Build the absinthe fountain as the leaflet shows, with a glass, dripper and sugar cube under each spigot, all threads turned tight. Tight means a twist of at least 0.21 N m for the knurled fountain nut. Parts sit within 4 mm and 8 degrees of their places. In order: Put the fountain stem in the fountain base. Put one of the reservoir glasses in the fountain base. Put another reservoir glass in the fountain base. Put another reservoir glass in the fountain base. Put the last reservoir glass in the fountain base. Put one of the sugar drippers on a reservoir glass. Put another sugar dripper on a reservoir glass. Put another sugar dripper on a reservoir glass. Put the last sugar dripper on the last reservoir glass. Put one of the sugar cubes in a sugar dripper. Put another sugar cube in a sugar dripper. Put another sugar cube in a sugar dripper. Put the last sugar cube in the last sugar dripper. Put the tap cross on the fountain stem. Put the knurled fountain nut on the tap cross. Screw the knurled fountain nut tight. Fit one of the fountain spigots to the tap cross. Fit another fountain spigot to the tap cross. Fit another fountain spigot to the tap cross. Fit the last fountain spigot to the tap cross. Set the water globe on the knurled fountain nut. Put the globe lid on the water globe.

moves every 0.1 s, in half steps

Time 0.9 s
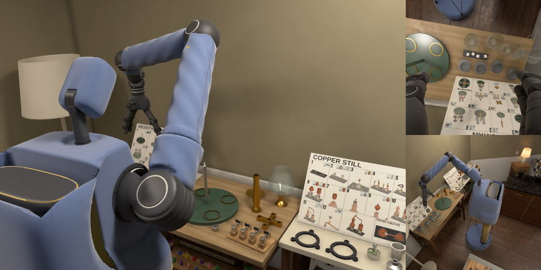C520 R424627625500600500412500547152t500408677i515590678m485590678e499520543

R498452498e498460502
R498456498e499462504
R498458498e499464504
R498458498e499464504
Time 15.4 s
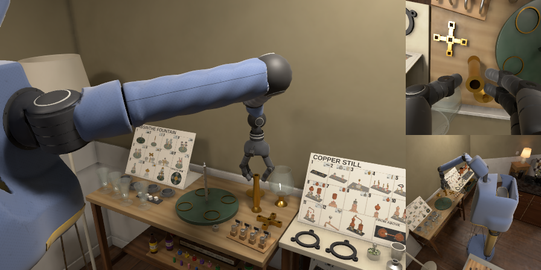C520 R551676589500600500412500547037t500470676i515529678m485529678e544544489

R498496498t500505500i500495500m500495500
Rt500505500i500495500m500495500
Rt500505500i500495500m500495500
Rt500505500i500495500m500495500
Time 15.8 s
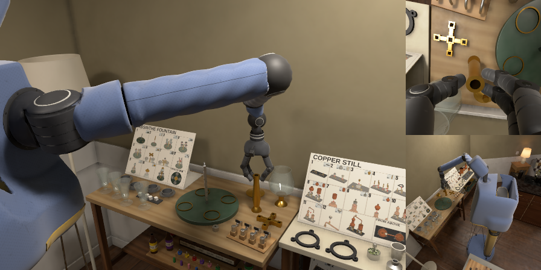C520 R551676589500600500412500547026t500475676i515524678m485524678e544544489

Rt500505500i500495500m500495500
Rt500505500i500495500m500499500
Rt500499500i500495500
Rt500503499i500498499m500497499
Rt500509496i500494497m500491497
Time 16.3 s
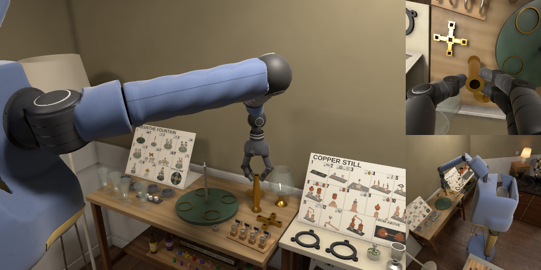C520 R551676589500600500412500547021t500477677i515519678m485522678e544544489

Rt500511496i500494497
Rt500512496i500492497m500490497
Rt500512496
R496480499i500492497e497492507
R492454499e497482505
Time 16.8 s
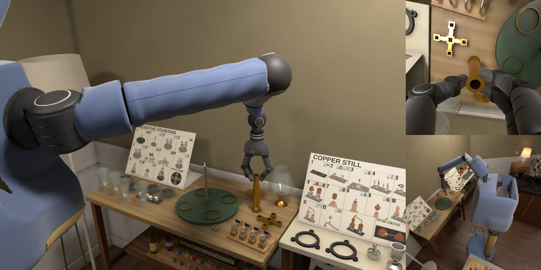C520 R551675589500600500412500547018t500480676i515519678m485521678e544543489

R477426506i500491497m500489497e496470501
R455404509t500514495i500490497m500488496e494464503
R436396515t500515494i500488496m500487495e491462510
R426396518t500516493m500486495e488460516
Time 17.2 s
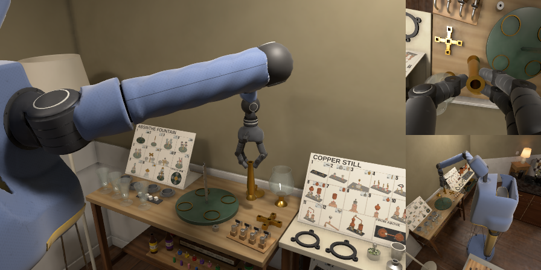C520 R543657591500600501412500547017t500480676i515519678m485520678e543535487

R420400521e485460523
R418400522e484460525
R416402522e481458530
R414402522e477456534
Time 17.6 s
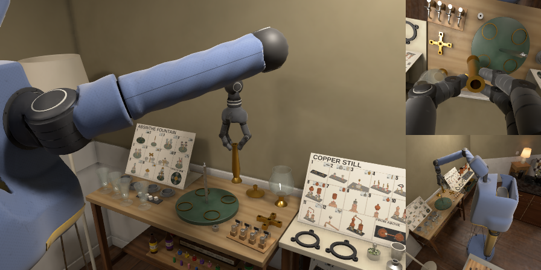C520 R527637596500600501412500547017t500480676i515519678m485520678e540525490

R412404522e471440535
R416410520e459412535
R422416519e455410534
R432426515e464440528
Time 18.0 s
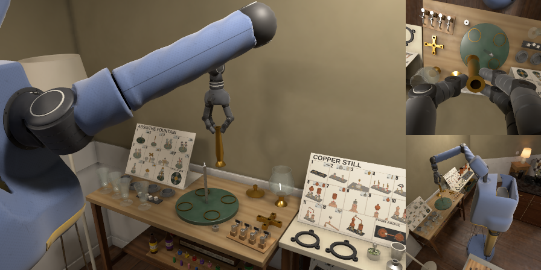C520 R512621600500600501412500547017t500480676i515519678m485520678e533508496

R449446512e479472522
R467468507e488488516
R482486503
hold
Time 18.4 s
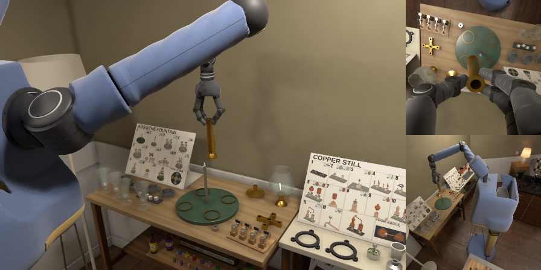C520 R502612603500600500412500547017t500480676i515519678m485520678e530503498

R494494499
hold
hold
hold
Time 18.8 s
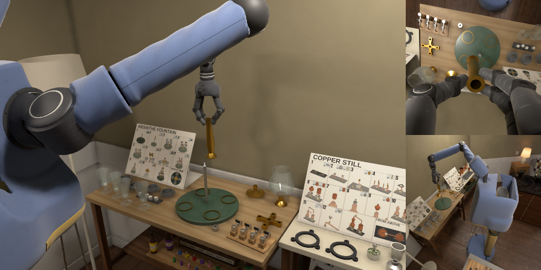C520 R502612603500600500412500547017t500480676i515519678m485520678e529503499

R474502492500500502500
R455510487501500504500
R460520488t500515494i500487495
R475526494502500502500
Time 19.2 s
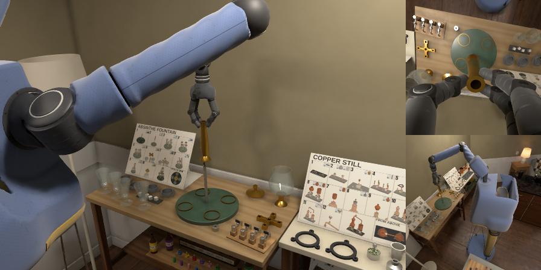C520 R496615601498600500412498547017t500480676i515519678m485520678e530505499

R485534496
R493540497e507524507
R498556498e508532511
R498572498e509540515
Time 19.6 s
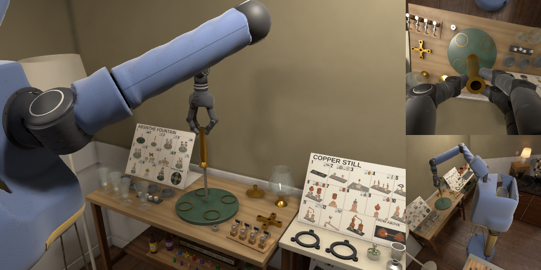C520 R494624601498600501412497547014t500481675i515519677m485517677e531509500

R497592496i500487495m500491497e509550519
R500600498i500485495m500495498e509554521
R499612496i500485496m500493498e510562523
R502612498e508558521
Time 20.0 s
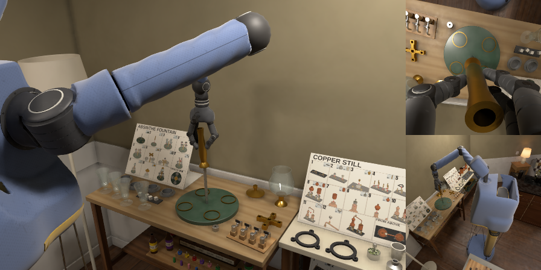C520 R494642601498600501412497547019t500479676i515526679m485515676e533518505

R500608498e506558521
R495592495
R492584489e512576512
R492570487e513574506
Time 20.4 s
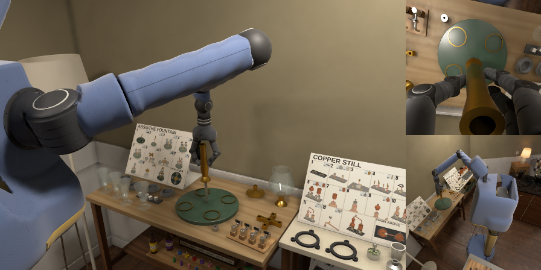C520 R495660602497600501412497547019t500479676i515526679m485515676e534530509

R491554485
R491538485
R490518487
hold
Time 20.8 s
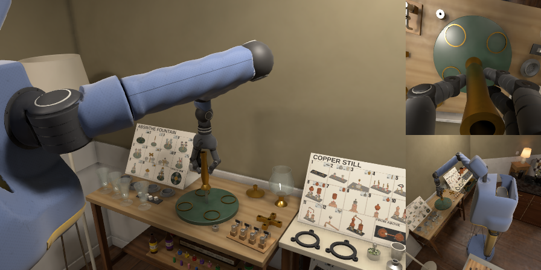C520 R495670602498600502412497547019t500479676i515526679m485515677e535536509

R492504487
hold
R492500487
R492480487
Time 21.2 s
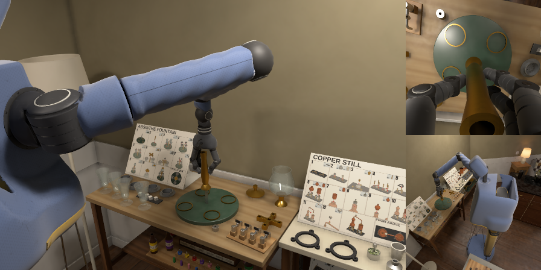C520 R495670602498600502412497547019t500479676i515526679m485515677e535536509

R492454487
R492418489e500464486
R495392493t500517493i500482494m500489495e497450484
R495380493e495444483
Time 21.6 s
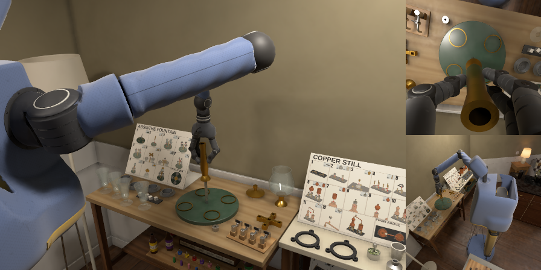C520 R495653601498600502412497547020t500479676i515525680m485517677e535529505

R499378496e493448485
R502378500e491448485
R507382503e490448487
R509392505498500498500e489452492
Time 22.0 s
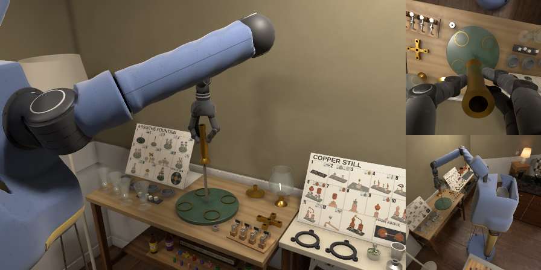C520 R496629601498600502412497547017t500480676i515524679m485516676e534517500

R511402504e485454496
R511418504498500498500e478442500
R515432506498500498500e478444500
R517452505497500496500e484466503
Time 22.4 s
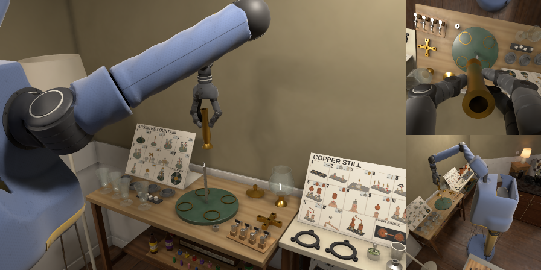C520 R500613602499600501412499547017t500480676i515524679m485516676e531505498

R517474503e493488505
R511486502
hold
hold
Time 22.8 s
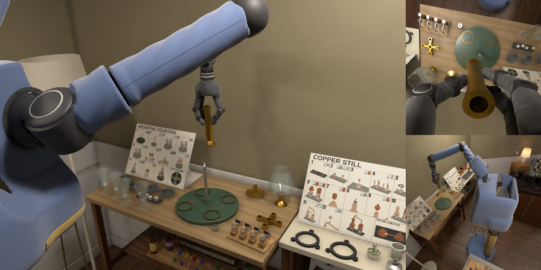C520 R502612603500600500412500547017t500480676i515524679m485516676e530503499

hold
hold
hold
hold
R495496497
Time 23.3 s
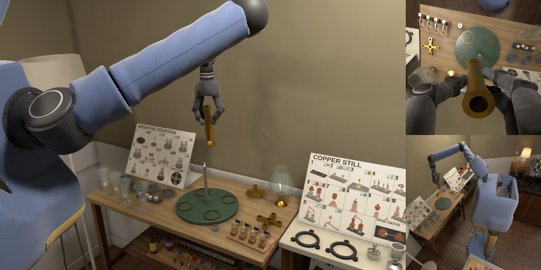C520 R502612603500600500412500547017t500480676i515524679m485516676e529503499

hold
hold
R496494499m500492497
hold
R483498497
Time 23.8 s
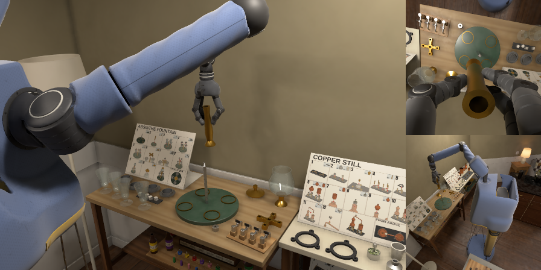C520 R502612603500600500412500547017t500480676i515524679m485516676e530503499

R464506492502500502500
R458514489503500504500
R470522491
R483532495
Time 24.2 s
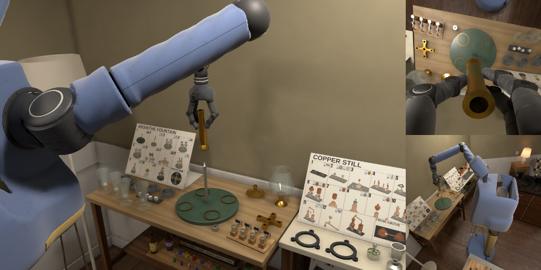C520 R495616601498600501412498547017t500480676i515524679m485516676e531506499

R491538497500500502500
R496548499e507528507
R498566498e508534511
R495580497e509544517
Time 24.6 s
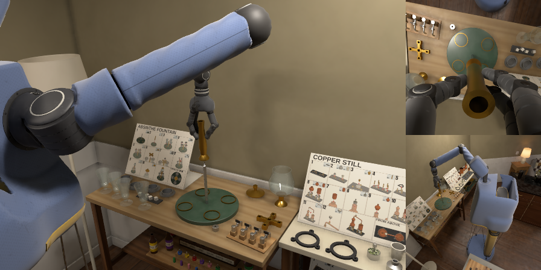C520 R494630601498600501412498547017t500480676i515524679m485516676e532511501

R495586497e511548516
R497588496e509550517
R498590498e507552519
R498586498e507550517
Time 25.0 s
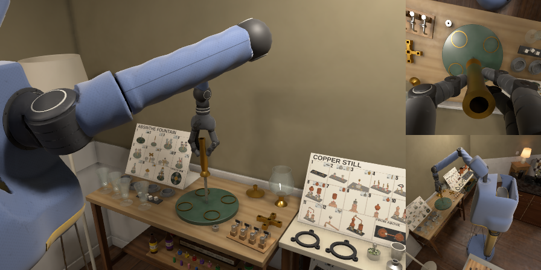C520 R495648601498600501412498547017t500480676i515524679m485516676e533521505

R496584499e505552519
R495582497e503552520
R495570495e504550513
R495554493e509554505
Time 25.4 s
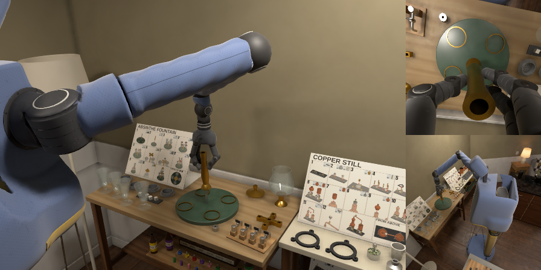C520 R495666602498600501412497547017t500480676i515524679m485516677e534530509

R495538493e510552500
R495522493e508538499
R495508493
hold
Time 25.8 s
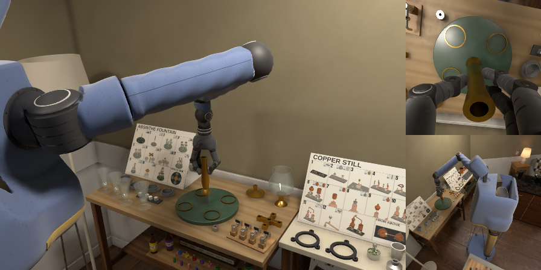C520 R495671602498600501412497547017t500480676i515524679m485516677e535537509

hold
R495474493
R495446493
R495414495
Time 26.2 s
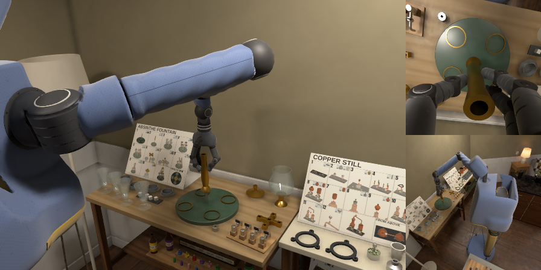C520 R495665602497600501412497547017t500480676i515523679m485517677e535535508

R495394495e499452482
R497380496e495442483
R500378500i500484494m500489496e493446485
R502380502e491446485
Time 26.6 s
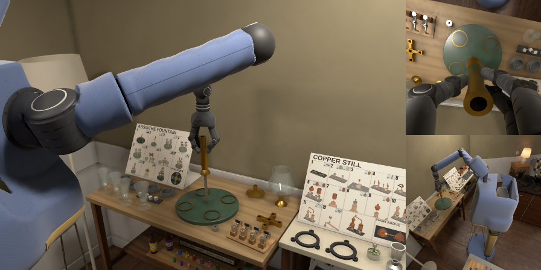C520 R495641601497600502412497547017t500480676i515522679m485517677e535524503

R505382503498500498500
R509388505
R509402505498500498500e487454494
R513416504498500498500e479440495
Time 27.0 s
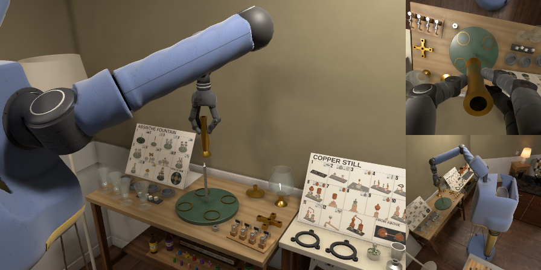C520 R497620602498600501412498547017t500480676i515522679m485517677e533513499

R515432504e478442500
R515452504497500496500e484466503
R515472504e493486505
R511488502
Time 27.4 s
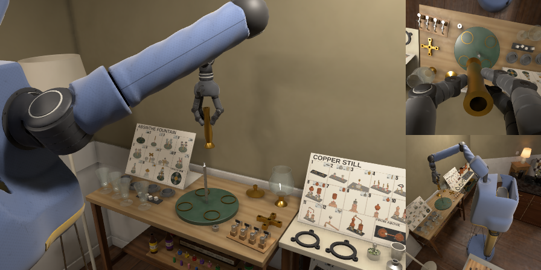C520 R501612603500600500412500547017t500480676i515522679m485517677e530504499

hold
hold
hold
hold
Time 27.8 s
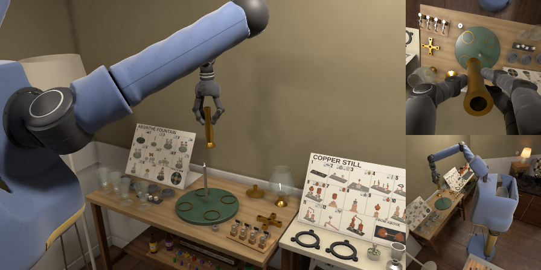C520 R502612603500600500412500547017t500480676i515522679m485517677e530504499

hold
R473500494498500500500e486482512
R452508490494500503500e477472520
R452516490494500503500
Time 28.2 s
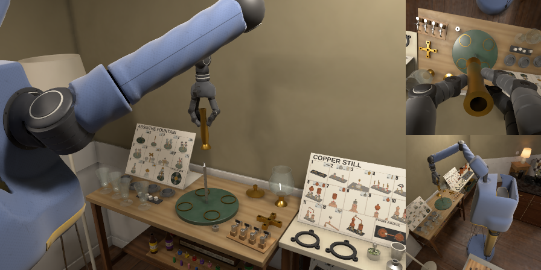C520 R496614602499600497412500547017t500480676i515522679m485517677e527500501

R468524491496500501500
R483532495
R493540497
R500554498
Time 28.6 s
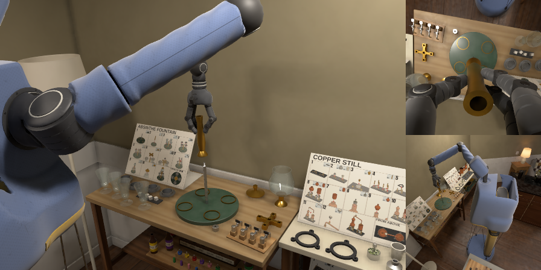C520 R493622601499600496412501547017t500480676i515522679m485517677e527503504

R498568498
R495582497
R496590499
R498592498
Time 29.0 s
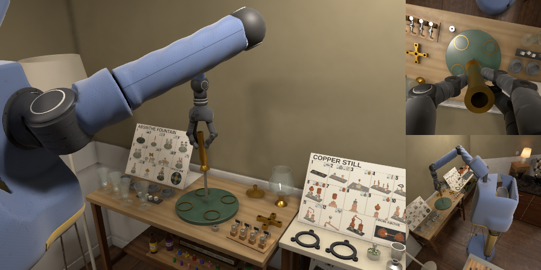C520 R493641601499600496412501547017t500480676i515522679m485517677e529513508

R496590499
R495588497
R493590495
R493584493t500516494i500487496
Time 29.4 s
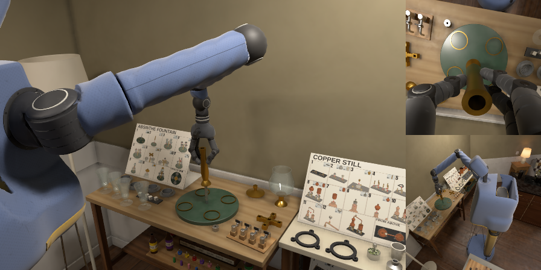C520 R494658602499600496412501547017t500479676i515521678m485516677e531525513

R491568493
R489548492
R489530492
R490514491
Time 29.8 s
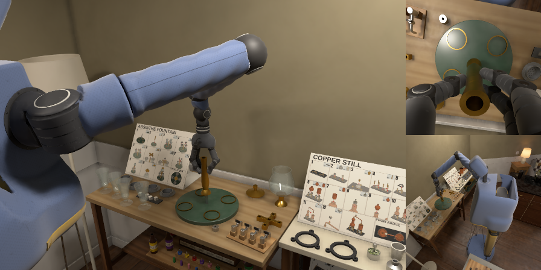C520 R494670602499600497412501547017t500478676i515520678m485515677e531532515

hold
hold
hold
R493524495i500489496e503532506
R495548497e507564507
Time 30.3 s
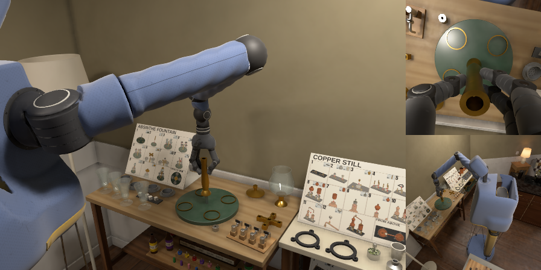C520 R494672602499600497412501547017t500478676i515520678m485515677e531534515

R495552497e505562507
R493542497t500518493
R493530497
R493518497
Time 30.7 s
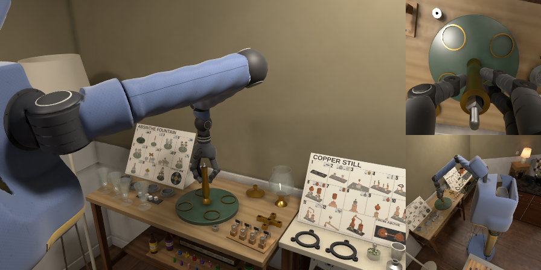C520 R494682602498600496412500547017t500479676i515521678m485515677e532543516

R493508497
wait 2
Rt500513495i500492497m500493497
Rt500505498i500497499m500498499
Rt500499500i500501500m500501500
Rt500498500i500502500m500502500
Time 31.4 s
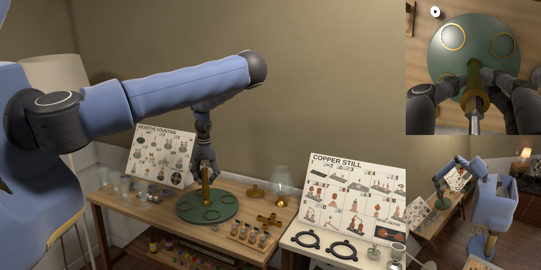C520 R494684602499600496412500547019t500477676i515521678m485516677e532544517

Rt500497500i500503500m500503500
Rt500497500i500505500m500504500
Rt500488500i500511500m500516501
R498490498t500477500i500518500m500526501
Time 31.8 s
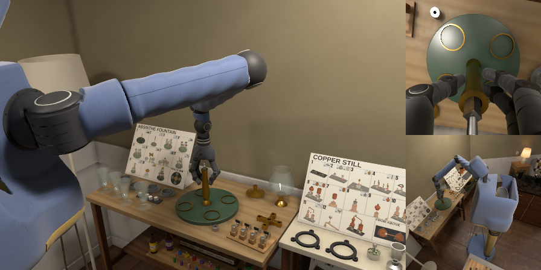C520 R494684602498600496412500547029t500472677i515527678m485522677e532544517

R498468498t500474500i500524500m500527501
R498444498t500481500i500521500m500522500
R498428498
R496424499e500462490
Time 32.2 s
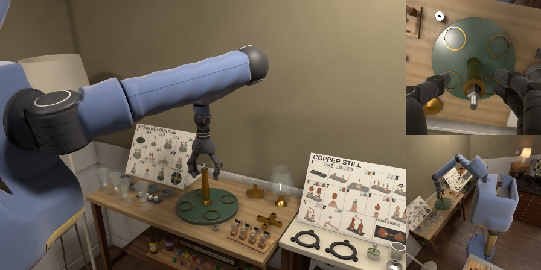C520 R494674602498600497412500547080t500447677i515550679m485550678e533540514

R498424498e499462492
R496426501e499466492
R488430500500498500500m500501500e497466492
R472436501500492500500
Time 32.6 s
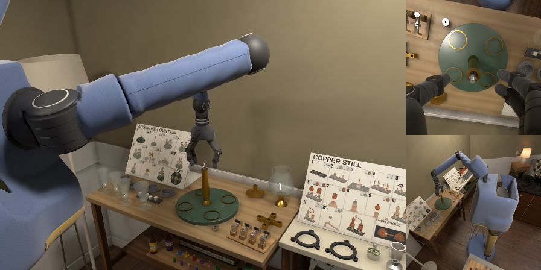C520 R493659602498600497411500546083t500446677i515552678m485552678e533531511

R434462503500476500500
R395488505500462500500
R374504509500456500500e462498565
R367510508502454500500e455496570
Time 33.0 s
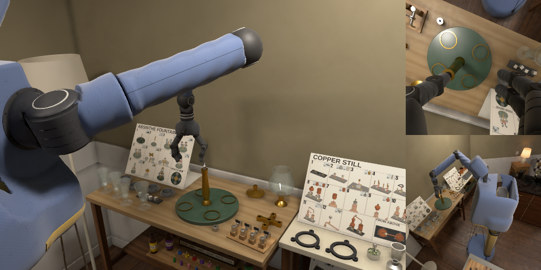C520 R478654603499600497404500528084t500446677i515552678m485552678e527527520

R369514507502454502500e451498571
R371516505502452502500e449504571
R371518505502454502500e443508574
R369522505502454502500e438512577
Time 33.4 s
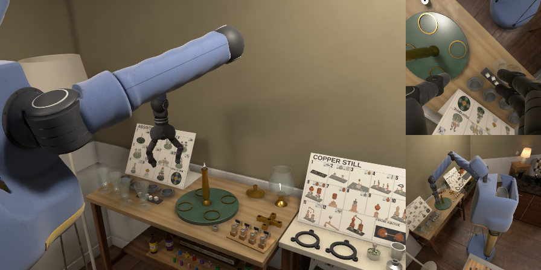C520 R450658605500600498400500493084t500446677i515552678m485552678e515526536

R375528506502456502500e437516573
R384534507502458502500
R406542505502466500500
R427548502502474500500
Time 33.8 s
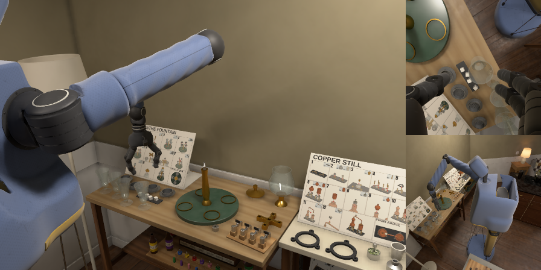C520 R422667607501600500408500460084t500446677i515553678m485552678e501530552

R457548499500484502500
R484540499e490526514
R498522498e499516504
hold
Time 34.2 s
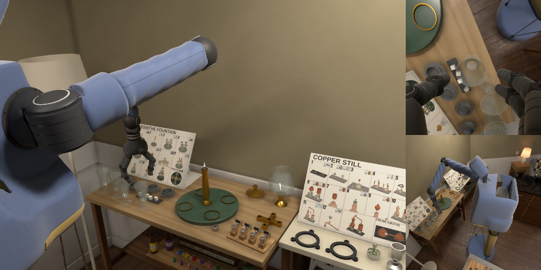C520 R417676607500600499412500453084t500446677i515553678m485552678e497535557

R498496498502500500500
R496498499
R496498499
hold
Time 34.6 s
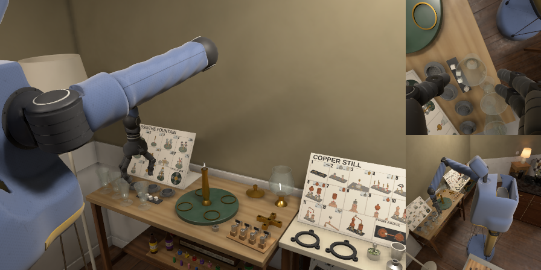C520 R417676607500600500412500453084t500446677i515553678m485552678e497536557

hold
hold
R500498498
hold
hold
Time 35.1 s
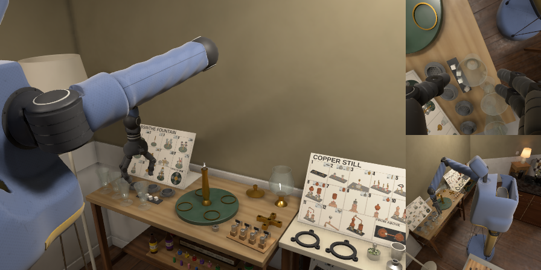C520 R417676607500600500412500453084t500446677i515553678m485552678e497536557

hold
R500520502
R503542504
R502552500
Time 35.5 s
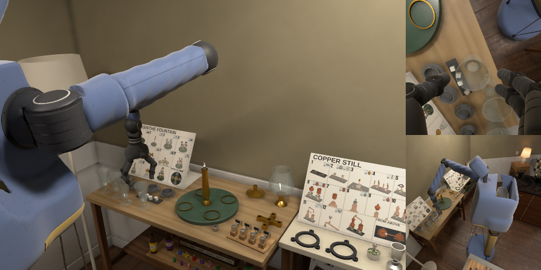C520 R418682608500600500412500453084t500446677i515553678m485552678e497539558

R500546500
R498538498
R498524498
R497512496e498508502
